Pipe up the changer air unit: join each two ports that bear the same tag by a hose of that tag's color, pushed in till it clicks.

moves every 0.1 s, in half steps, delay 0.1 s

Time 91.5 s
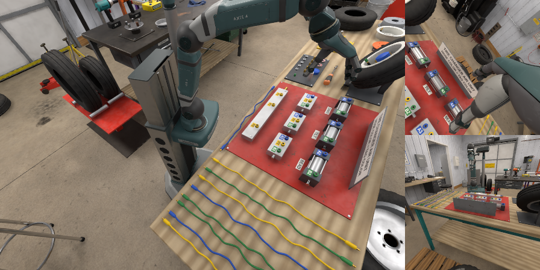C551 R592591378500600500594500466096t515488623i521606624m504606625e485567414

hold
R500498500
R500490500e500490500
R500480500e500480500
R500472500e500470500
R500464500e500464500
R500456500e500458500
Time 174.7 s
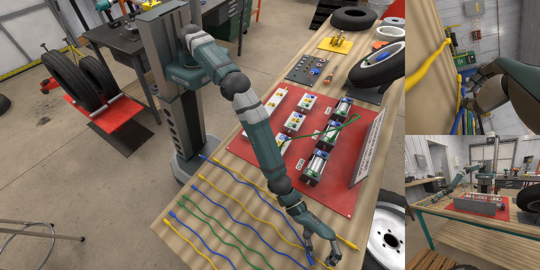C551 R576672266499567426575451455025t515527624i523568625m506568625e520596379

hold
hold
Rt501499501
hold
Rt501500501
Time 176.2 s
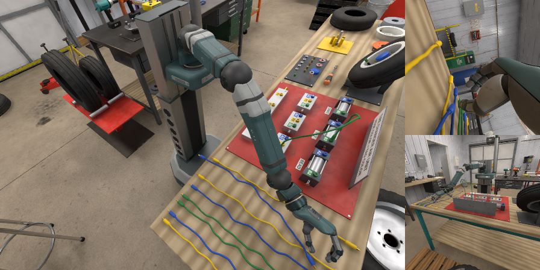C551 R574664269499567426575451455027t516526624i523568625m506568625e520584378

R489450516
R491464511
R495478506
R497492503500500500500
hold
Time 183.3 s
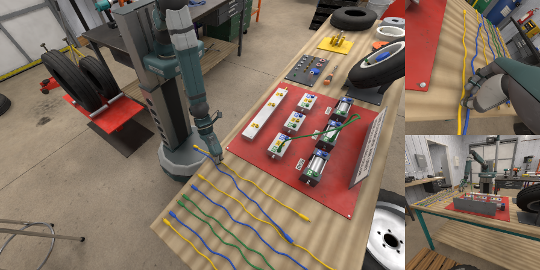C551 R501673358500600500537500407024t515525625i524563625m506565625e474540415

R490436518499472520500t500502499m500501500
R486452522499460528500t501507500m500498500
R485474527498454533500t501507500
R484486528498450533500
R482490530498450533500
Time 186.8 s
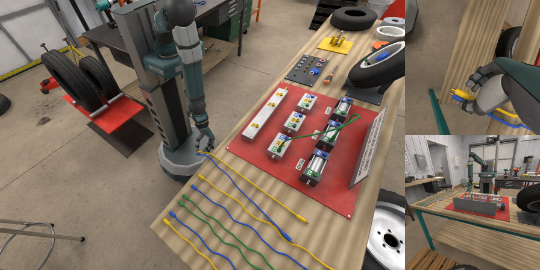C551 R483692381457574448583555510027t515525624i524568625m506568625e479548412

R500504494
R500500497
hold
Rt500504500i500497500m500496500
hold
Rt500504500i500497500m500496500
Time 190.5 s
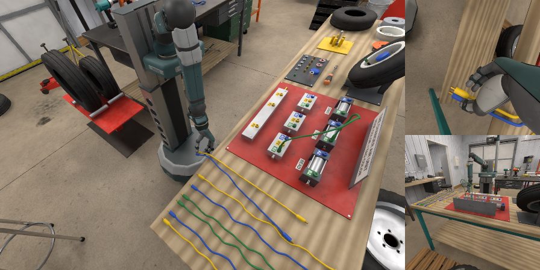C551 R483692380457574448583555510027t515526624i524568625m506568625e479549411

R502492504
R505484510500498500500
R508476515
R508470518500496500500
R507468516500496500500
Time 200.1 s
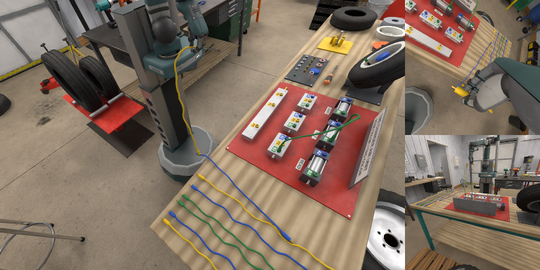C551 R488577410474592528554539425004t515534624i523555625m507550626e443502492

R523604510490490497500
R530600505488484495500
R545592497483476496500
R560580485478466495500
R575562474473458495500
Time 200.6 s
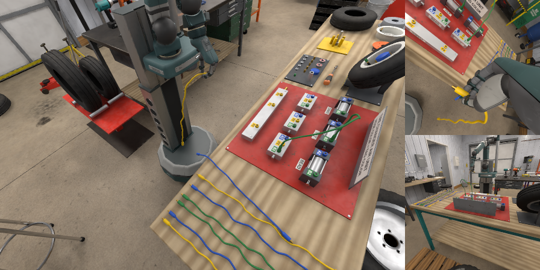C551 R496603410474596514567528431004t515534624i523555625m507550626e445502487

R588542465468454494500
R595524457467452495500
R594510454466454497500
R595502450463456497500
R595500450463456497500
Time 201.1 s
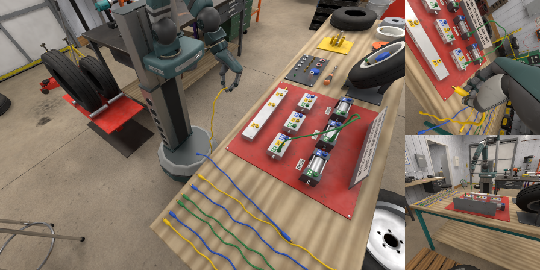C551 R518612398478595477590511458004t515534624i523555625m507550626e456502472

R596506453462458499500
R596512453462462499500
R593522453462464502500
R592532455462466502500
R589544460463468503500
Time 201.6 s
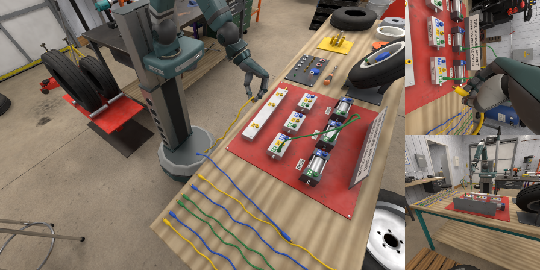C551 R543615384492581442599503490004t515534624i523555625m507550626e470507460

R587556464465470504500
R581566470468472504500
R576574473469476505500
R573580476472478505500
R569580478475480505500
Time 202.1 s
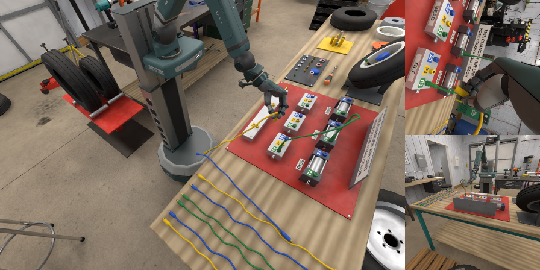C551 R564631375506561421599508513004t515534624i523555625m507550626e490522446

R555576482479484503500
R541572485485490503500
R525562490492494501500
R515554495
R507540498
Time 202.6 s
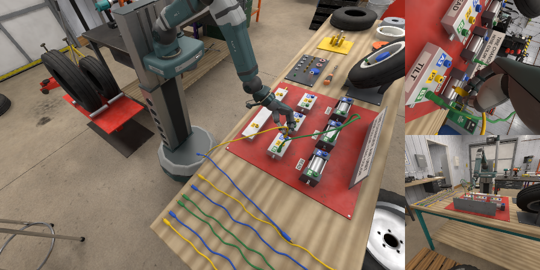C551 R575649370513550414597513522004t515534624i523555625m507550626e504540437

R504526498
R501514498
hold
hold
hold
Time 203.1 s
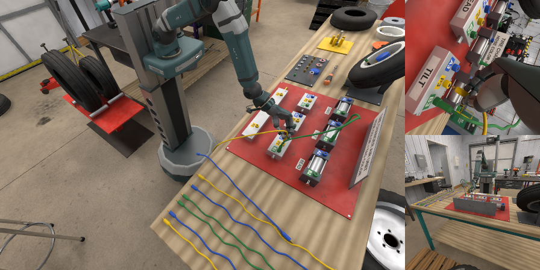C551 R576654370513550414597512522003t515534624i523555625m507550626e506546435

hold
hold
hold
hold
hold
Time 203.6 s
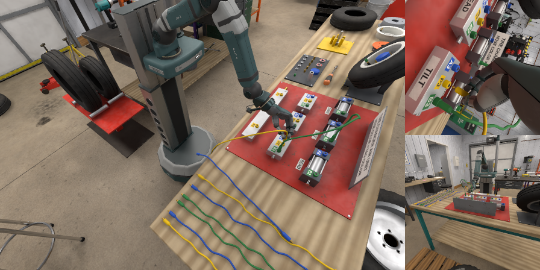C551 R576654370513550414597512522003t515534624i523555625m507550626e506545435

hold
hold
hold
R499502502497498503500
R499506502495496506500
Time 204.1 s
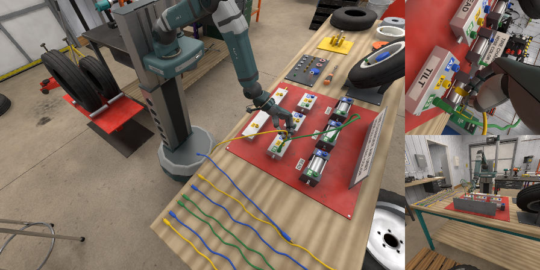C551 R576654370513550414597513522003t515534624i523555625m507550626e506545435

R499506502496496505500
R500506500497498503500
R500504500
R500506500
R500508500
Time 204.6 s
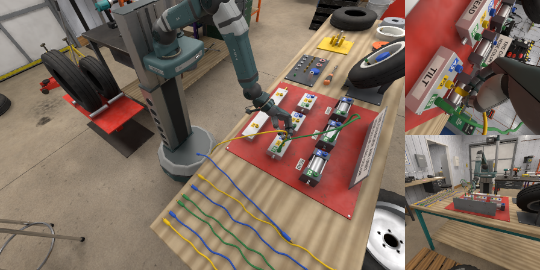C551 R576656370513548413596516524004t515534624i523555625m507550626e507546435

R500510500
R500506500
hold
hold
hold
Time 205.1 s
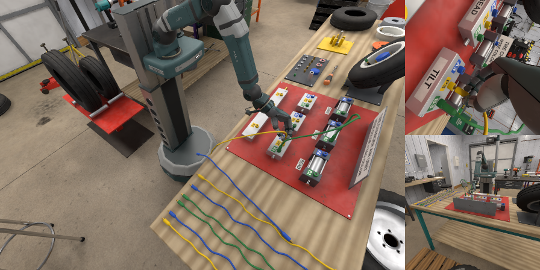C551 R576657370513548413596516524003t515534624i523555625m507550626e507548434

hold
R499506502t503528489i498487495
R499512502m497485492
R500518500
R500522500t504529488i497486494
R499526502m497485491
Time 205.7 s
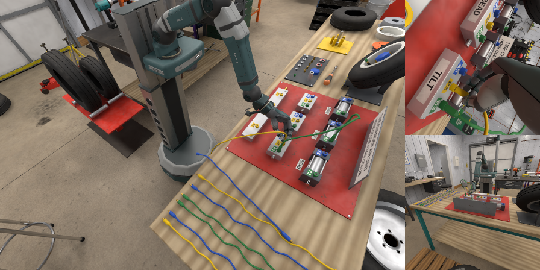C551 R576659370514548413596516524003t514533624i524554625m507549626e508549434

R497532500
R497534500
R496534502
R496534502
hold
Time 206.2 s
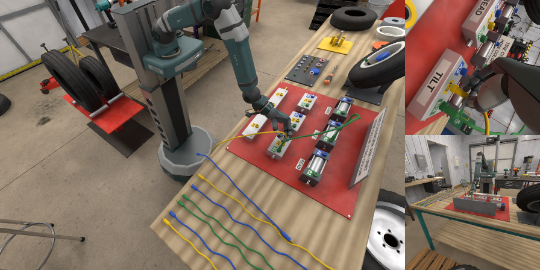C551 R576660370514546412596515524003t513532625i525553624m507548626e509551433

R496534502
hold
R496532502
R496518502t505529489i496490496m498487493
R496506502t504528490m498488493
R496498502t504527490i497490496
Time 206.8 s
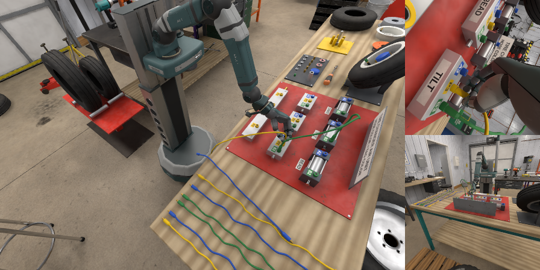C551 R576660370514547413596516524003t513532625i524553625m506548626e509550433

R497494500t504526491
R497494500500500500500t504525491i498489496
Rm500488493
hold
hold
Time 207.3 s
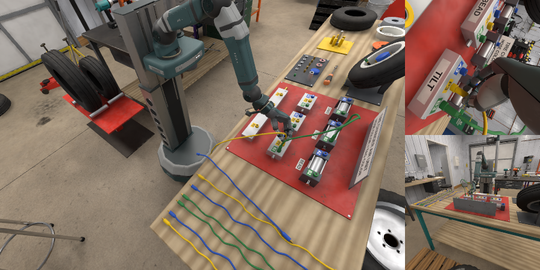C551 R576659370513548413596516524003t514534625i524555626m505549626e508549434

Rt503522492i498490496m500489494
Rt502511496i499498498m501500497
Rt501499499i500507499m501513499
Rt501495500i501510500m501517500
Rt500493500i500509500m501515499
Rm501507500
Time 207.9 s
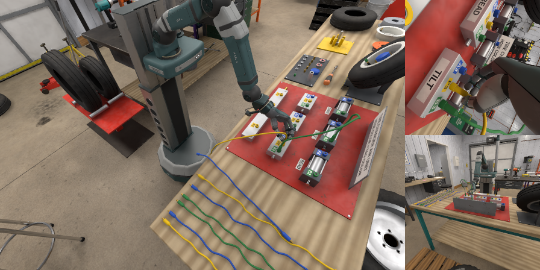C551 R575658370514548413596516524016t515531624i525562625m506562626e508549434

Rt500498500i499502500
Rm500499500
hold
hold
R500498506t500498500i500502500m500502500
R498490517500498500500
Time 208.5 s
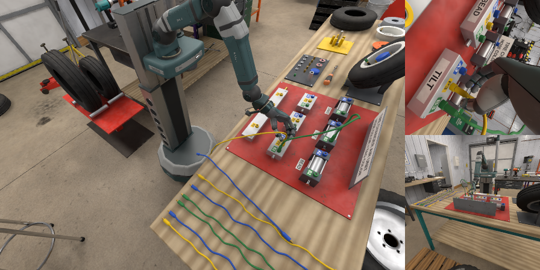C551 R575659370514548413596516524023t515528624i524566625m507565625e508549434

R492480530500496500500
R486470541500496500500
R475456542
R460442537
R449432532
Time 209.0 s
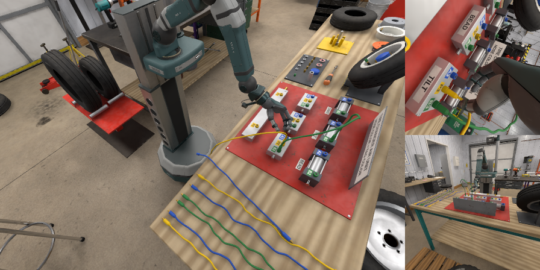C551 R571651379516548414595516526026t515526624i524568625m507568625e505541438

R444428528
R447432525500502500500
R451438524500502500500
R457448519
R468462512500502500500
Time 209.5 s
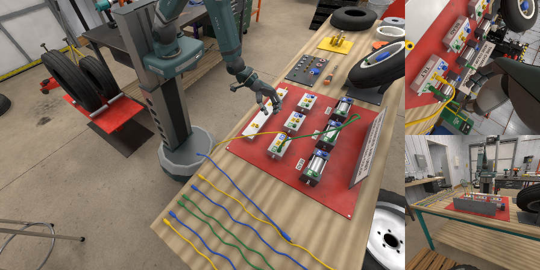C551 R558633387515548413595516525027t515526624i524568625m507568625e493523447

R482478506
hold
hold
hold
hold
hold
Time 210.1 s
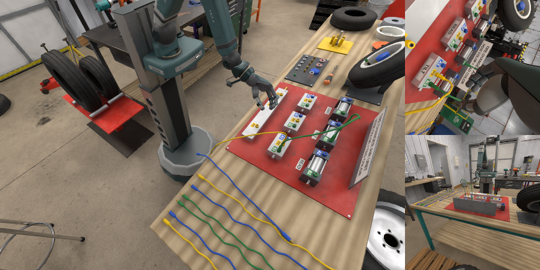C551 R555629388514548413596516525027t515526624i524568625m507568625e488518450

R498500499
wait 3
R480508499503502505500
R456518496505504510500
R431526494508508515500
R416534491510510519500
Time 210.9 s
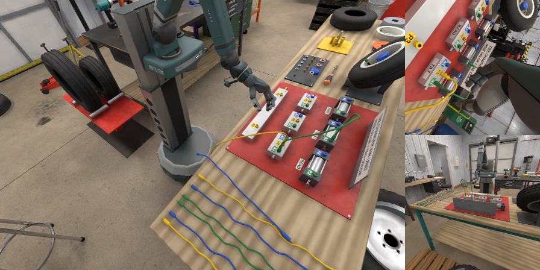C551 R550631388511550414595519523027t515526624i524568625m507568625e487518450

R408536490512512520500
R407538489513512519500
R407538489513514519500
R406538490514514520500
R407536489516514519500
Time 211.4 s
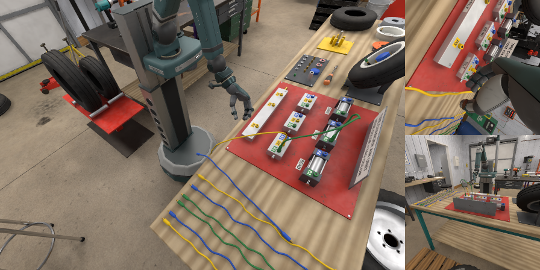C551 R527641386494559419593533516027t515526624i524568625m507568625e481517446

R405538487516516519500
R407538486515516516500
R407538486515518516500
R405540487517518514500
R408544487517518514500
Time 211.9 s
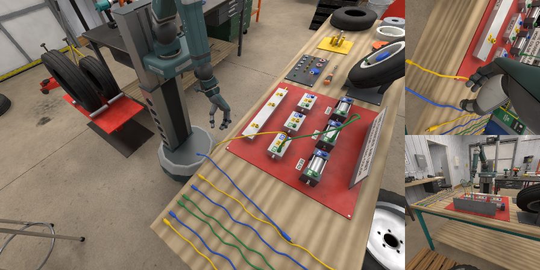C551 R502651384474567431589545509027t515526624i524568625m507568625e476518440

R418552488516516511500
R430562490515514510500
R448570493510510506500
R467574495505506504500
R484572500
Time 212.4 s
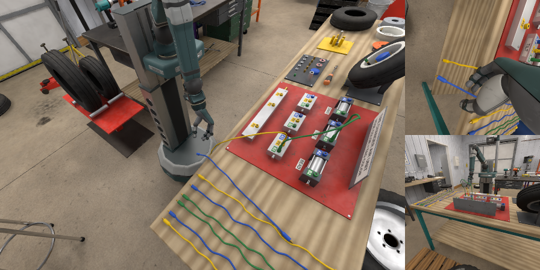C551 R483667382459572444585552505027t515526624i524568625m507568625e472526427

R496566499
R500552500
R500536500
R502516501
R502504501
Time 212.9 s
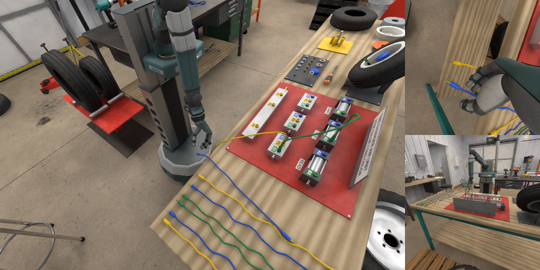C551 R480682382457572445585553504027t515526624i524568625m507568625e475540416

hold
hold
R504514501501502498500
R507530501504506498500
R508542499507508498500
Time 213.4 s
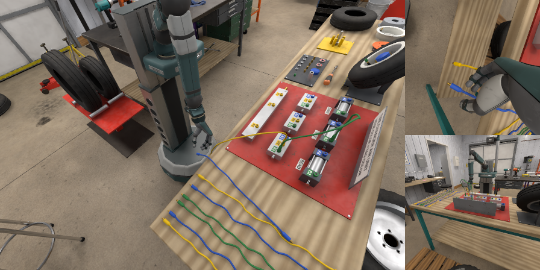C551 R481684382457573446585552503027t515526624i524568625m507568625e476541415

R507546495505510497500
R500536487504508498500
R496522480501506498500
R496512480500504500500
R496508486
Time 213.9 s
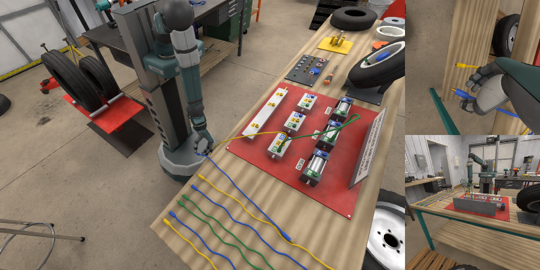C551 R481694379455575452586551499027t515526624i524568625m507568625e477550410

R498504493
hold
hold
Rt500505500i500495500m500495500
hold
Rt500505500i500495500m500495500
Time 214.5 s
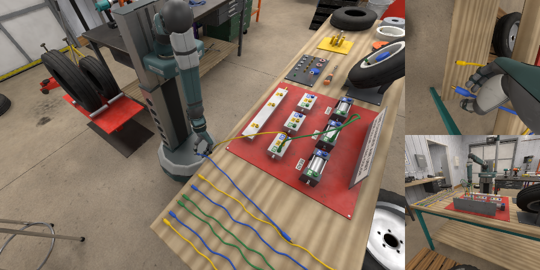C551 R481694378454575452586551499022t515528624i524566625m507565625e477551410

Rt500504500i500495500m500495500
Rt500504500i500495500m500495500
Rt500504500i500495500m500495500
Rt500504500i500495500m500495500
Rt499500500i500499500m500495500
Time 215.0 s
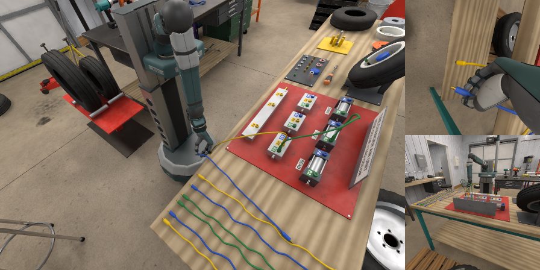C551 R481694378455575452586551499009t515534625i524559626m507558625e477551410

Rt500499500m500495500
Rm500494500
Rm500494500
Rm500494500
Rt500506498i499497499m499497498
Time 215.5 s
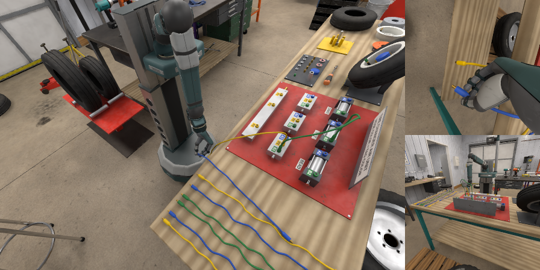C551 R481694378455575452586551499008t515532625i524558626m507551626e477551410

Rt501512497i499495499m499496497
Rt501511497
Rt501512497i499496499m499495497
Rt501513497i499495498m499494497
Rt501513496
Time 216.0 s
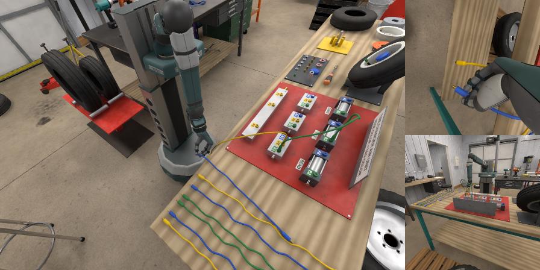C551 R481694378455575452586551499005t515534624i524557626m506552626e477551410

hold
Rt502513496i499494498m500493496
hold
hold
Rm499493497
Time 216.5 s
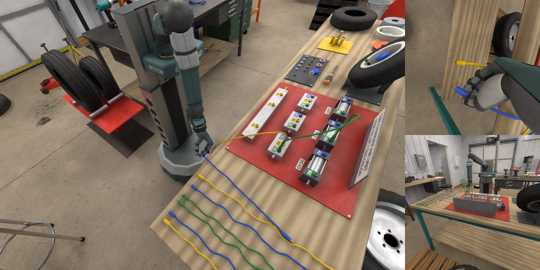C551 R481694378455575452586551499005t515534625i524556625m507552626e477551410

Rt501511496i499496498m499495497
Rt501503499i500502500m500503499
Rt500495499i500509500m500513499
Rt500492500i500510500m500515500
Rt500490501i500509500m499514500
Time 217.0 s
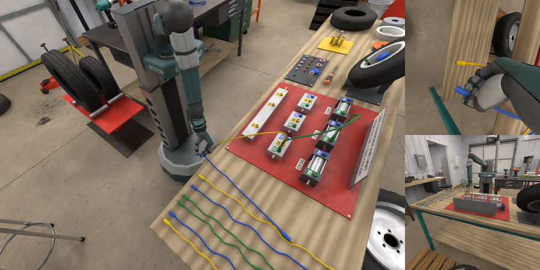C551 R481694378455575452586551499012t515533624i524561625m507559625e477551410

Rt500494500i500505500m499506500
Rt500498500
hold
hold
hold
